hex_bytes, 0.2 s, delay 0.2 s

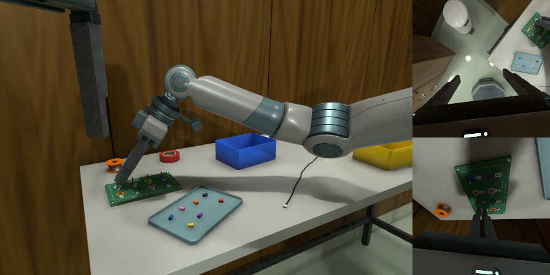R -202 255 562, -57 82 -8, 15 0 -99, 6. L -147 68 222, 0 100 0, 31 0 95, 128. Camera 287, -1 28 96, 100 2 0

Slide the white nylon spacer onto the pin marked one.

81E8018287EC87180DF6C800800800800800800000
